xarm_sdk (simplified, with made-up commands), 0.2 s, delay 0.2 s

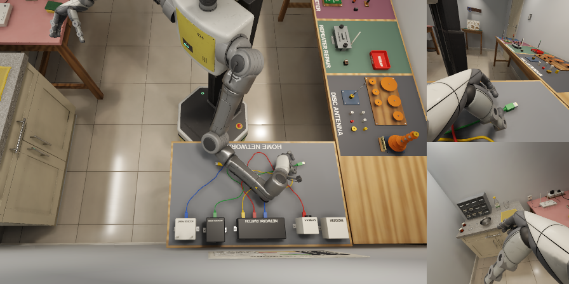R 492 -338 435, 65 42 -63, 48 -87 -8, 104, tips 9 -10 133, 25 112 135, 7 113 135, -11 113 131. L 88 636 37, -52 41 -75, 62 79 0, 15, tips 16 -29 122, 18 -73 123, 7 -47 80, -11 -44 71. Base. Camera 614 568 1277, -25 -22 -94, -71 71 2
right.set_servo_cartesian([491.7, -337.7, 435.2, -172.5, -50.7, 23.2])
right.set_gripper_position(850)
right.move_thumb(8.8, -9.9, 133.1)
right.move_index(24.9, 112.2, 134.9)
right.move_middle(6.5, 112.7, 135.3)
right.move_ring(-11.4, 113.1, 131.3)
left.set_servo_cartesian([88.3, 635.7, 37.3, 180.0, -41.7, 142.0])
left.set_gripper_position(124)
left.move_thumb(16.2, -29.0, 121.9)
left.move_index(17.5, -73.4, 123.4)
left.move_middle(6.8, -47.3, 79.8)
left.move_ring(-11.0, -43.8, 71.0)
base.move(0.0, 0.0, 0.0)

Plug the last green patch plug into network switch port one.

right.set_servo_cartesian([491.8, -337.8, 435.1, -172.5, -50.7, 23.3])
left.set_servo_cartesian([69.2, 650.9, 23.0, 180.0, -41.9, 148.7])
left.move_thumb(15.8, -29.1, 121.7)
left.move_index(17.5, -73.3, 123.4)
left.move_middle(6.8, -47.3, 80.0)
left.move_ring(-11.1, -43.9, 70.7)
base.move(-0.1, -0.1, 0.0)
